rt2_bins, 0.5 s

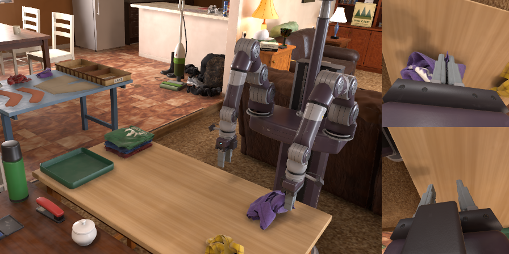R 392 -179 935, 0 0 -100, 100 0 0, 48. L 465 156 899, 1 0 -100, 100 -1 1, 8. Base. Camera 1632 495 1711, -75 -52 -40, -59 81 5

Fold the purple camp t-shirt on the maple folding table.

0 128 128 128 128 128 128 126 129 98 191 123 105 129 241 128 128 128
